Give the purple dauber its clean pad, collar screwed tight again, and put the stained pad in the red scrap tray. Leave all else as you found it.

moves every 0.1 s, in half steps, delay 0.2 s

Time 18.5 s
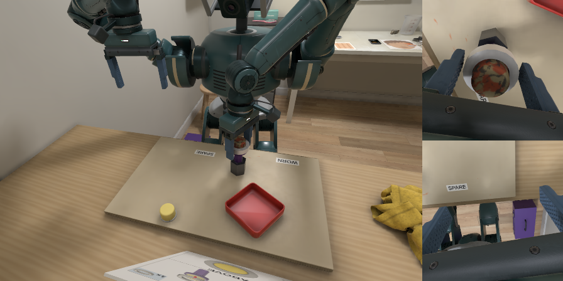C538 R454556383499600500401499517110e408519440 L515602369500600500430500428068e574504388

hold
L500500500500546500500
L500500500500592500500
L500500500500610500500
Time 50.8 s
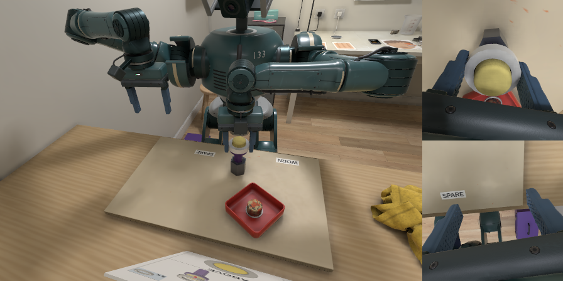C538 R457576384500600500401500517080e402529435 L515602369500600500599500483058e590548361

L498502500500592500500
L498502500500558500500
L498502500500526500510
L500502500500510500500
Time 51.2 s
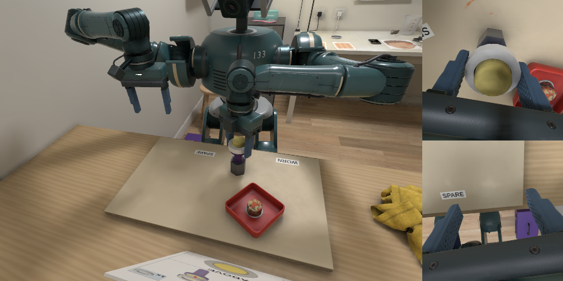C538 R457576384500600500401500517080e402529435 L515602369500600500559500419058e590551360

L500502500
hold
L500500500500476500500
L500500500500432500500e502482504
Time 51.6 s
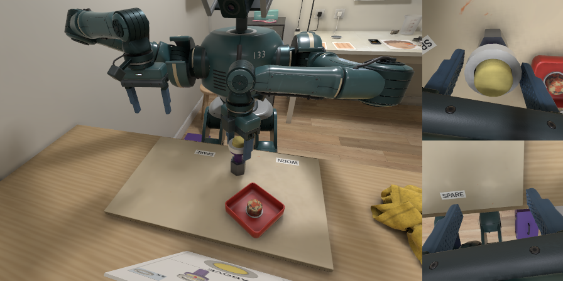C538 R457576384500600500401500517080e402529435 L515602369500600500549500413068e590552360

L500500500500398500500
L500498500500388500500
L500498500500386500500
L500500500500386500500
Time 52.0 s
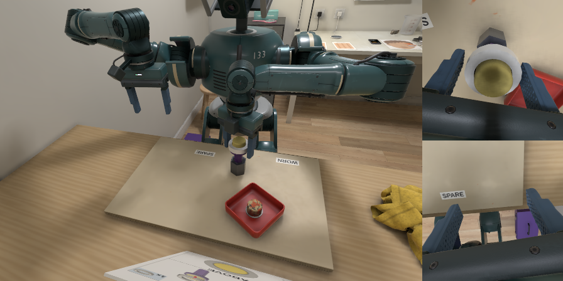C538 R457576384500600500401500517080e402529435 L515602369500600500581500441068e590550360

L500500500500386500500e500482504
L500500500500388500500
L500500500500386500500
L500500500500388500500e499476508
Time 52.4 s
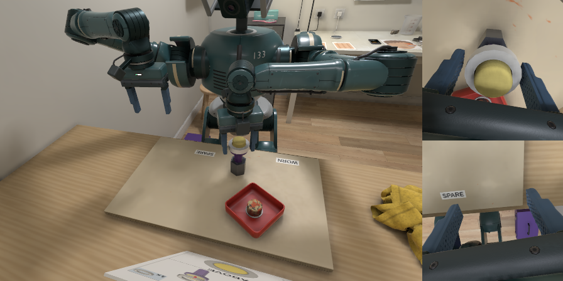C538 R457576384500600500401500517080e402529435 L515602369500600500598500520068e590546361

L500500500500388500500
L500500502500386500500
L500500500500386500500
L500498500500386500500e497474508
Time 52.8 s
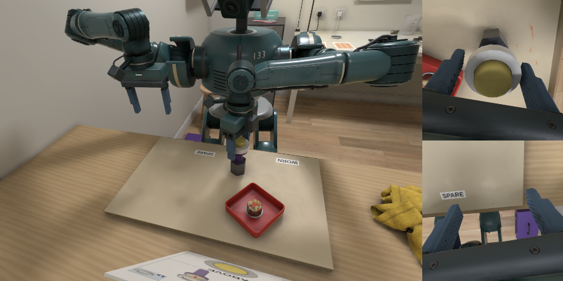C538 R457576384500600500401500517080e402529435 L515602369500600500552500586068e590542363

L500500500500386500500
L500500500500386500500
L500500500500386500500
L500498500500386498500e493468513
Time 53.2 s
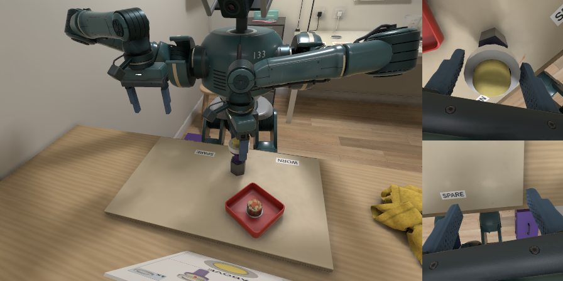C538 R457576384500600500401500517080e402529435 L515602369500600500471500596068e590537364

L500498500500386498500
L500500500500386500500
L500500500500386500500
L500500500500388500500e492466519
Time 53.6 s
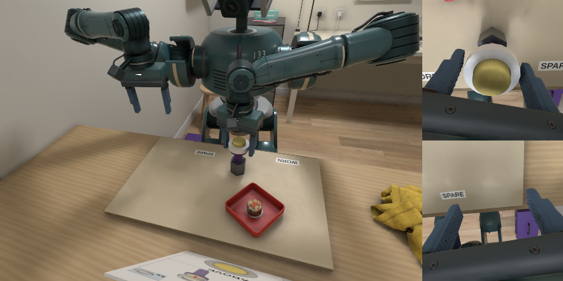C538 R457576384500600500401500517080e402529435 L515602369500600500410500543068e589531366

L500500500500386500500
L500500502500388500500
L500498500500412498500
L500498500500456498500
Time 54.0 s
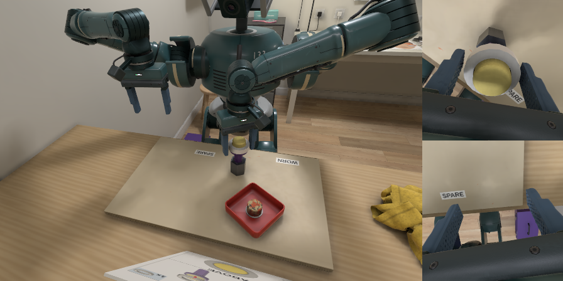C538 R457576384500600500401500517080e402529435 L515602369500600500407500462068e587525370

L500500500500488500500
hold
hold
L500500498500500500496
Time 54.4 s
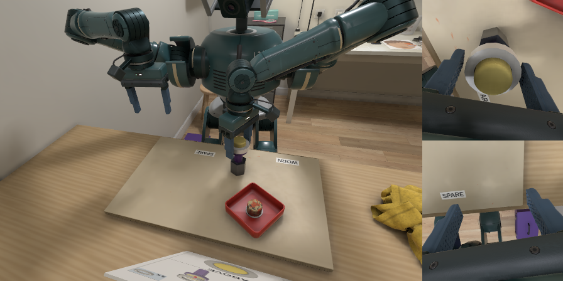C538 R457576384500600500401500517080e402529435 L515602369500600500430500429068e586521372

L502500498500500500460
L502500498500500500460
L500500500500500500460
L500500500500500500490
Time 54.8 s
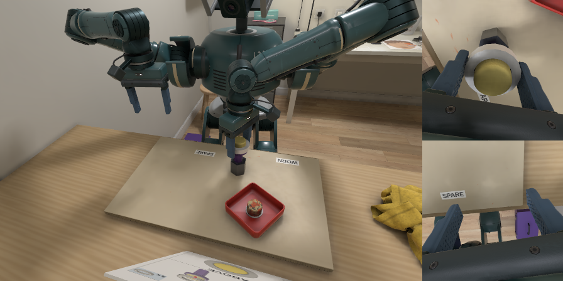C538 R457576384500600500401500517080e402529435 L515602369500600500430500429059e586521372

L500500500500508500490
L500500500500546500490
L500500500500588500500
L500502500500608500500
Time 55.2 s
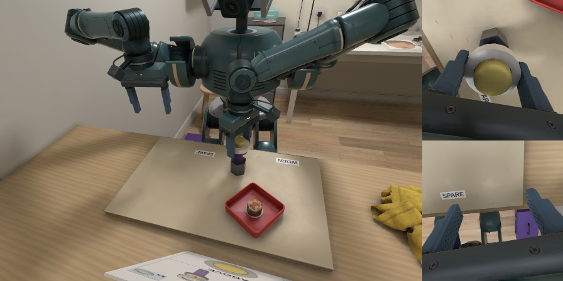C538 R457576384500600500401500517080e402529435 L515602369500600500426500433058e586522372

L500502500500610500500
L500502500500610500500
L500502500500612500500e507526487
L500502500500612500500
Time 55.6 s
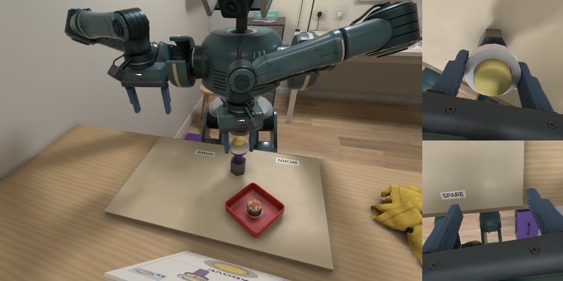C538 R457576384500600500401500517080e402529435 L515602369500600500400500504058e588528368

L500502500502612500500
L500502500502610500500
L500502500500610500500e503520492
L500502500500614502500
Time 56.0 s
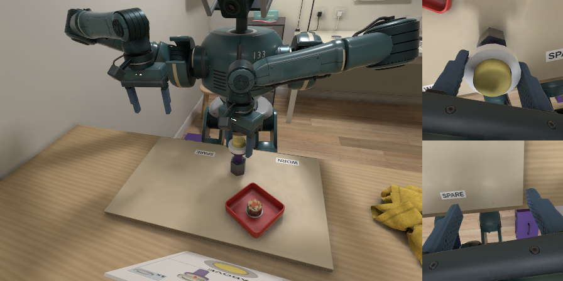C538 R457576384500600500401500517080e402529435 L515602369500600500435500576058e589534365

L500502500502612500500
L500502500502612500500
L500502500500612500500
L500502502500612500500e501518494
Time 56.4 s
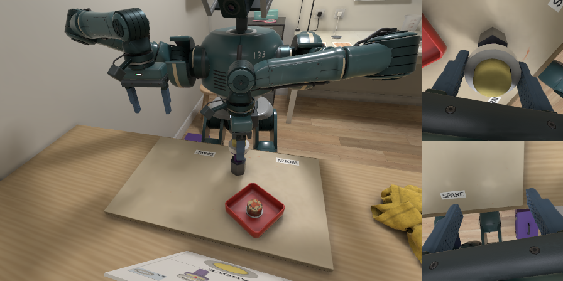C538 R457576384500600500401500517080e402529435 L515602369500600500511500599058e590539363

L500502500502612500500
L500502500502612500500
L500502500502612500500
L500502502502612500500e500516496
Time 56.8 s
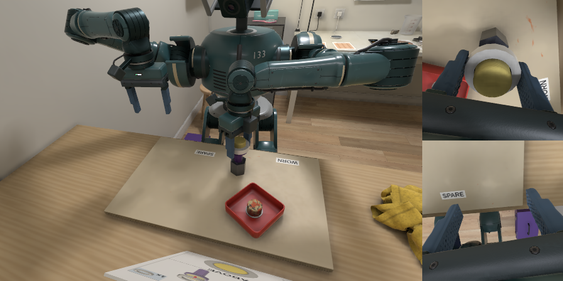C538 R457576384500600500401500517080e402529435 L515602369500600500580500560058e590544362

L500502502500612500500
L500502500500612500500
L500502500502610500500
L500502500500612500500
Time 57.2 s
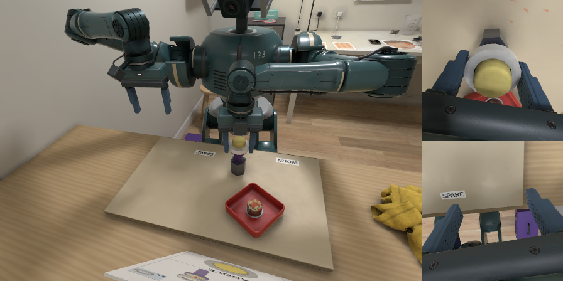C538 R457576384500600500401500517080e402529435 L515602369500600500598500482058e590548361

L498502500500606500500e500508498
L498500500500574500500
L500500500500538500510
L500500500500514500500
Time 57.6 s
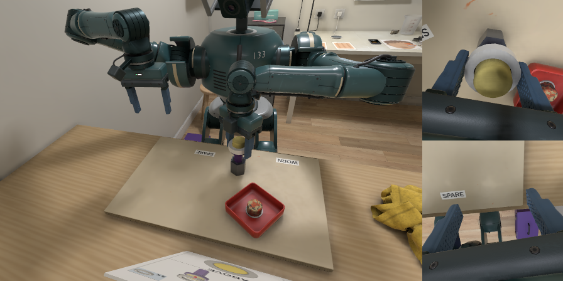C538 R457576384500600500401500517080e402529435 L515602369500600500558500418058e590551360

L500500500500504500500
hold
hold
hold
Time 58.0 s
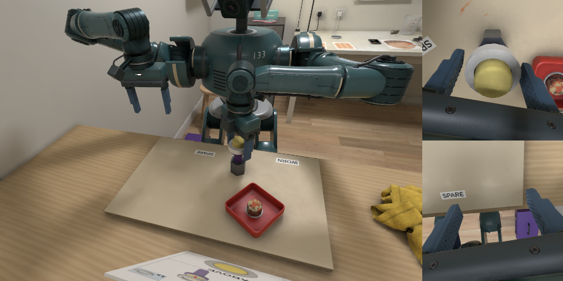C538 R457576384500600500401500517080e402529435 L515602369500600500549500413068e590551360

L500500500500454500500
L500500500500408500500
L500500500500388500500
L500500500500388500500
L500500500500390500500
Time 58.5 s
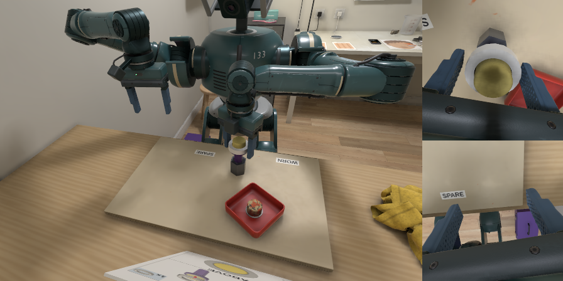C538 R457576384500600500401500517080e402529435 L515602369500600500581500441068e590551360

L500500500500390500500e496480504
L500500500500388500500
L498500500500388500500
L500502502500390500500e499478506
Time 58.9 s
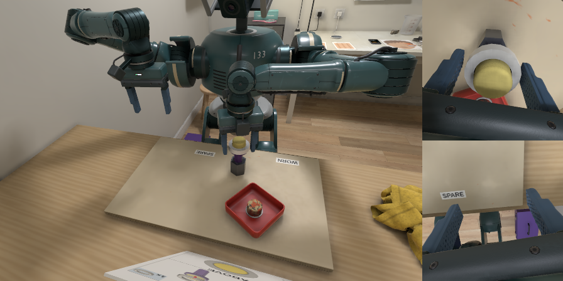C538 R457576384500600500401500517080e402529435 L515602369500600500598500518068e590548361

L500500500500388500500
L500498500500388500500
L500500500500388500500
L500500500500390498500e497476508
